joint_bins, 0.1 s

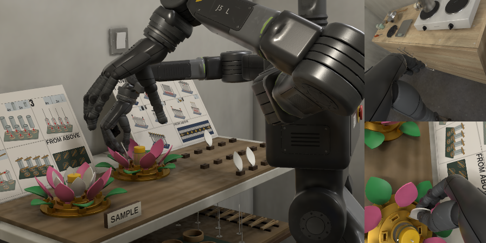R joints 87 40 -87 72 90 -67 -7, 575 -224 94, -21 -15 -97, 75 61 -25, 0, tips 15 39 124, 24 52 126, 6 53 126, -10 43 56, -22 42 51. L joints 67 119 -28 137 97 -86 56, 243 424 316, 0 0 -100, -87 -50 0, 96, tips 15 12 123, 21 -106 124, 4 -106 125, -13 -107 122, -28 -104 102. Torso joints 316. Base. Camera -193 1332 504, 34 -92 -19, -94 -34 -3

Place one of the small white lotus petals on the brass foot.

127 128 128 127 128 129 127 0 128 128 128 128 128 128 128 128 128 128 128 128 128 128 128 128 128 128 128 128 128 128 255 128 128 128 128 128 128 128 128 128 128 128 128 128 128 128 128 128 128 128
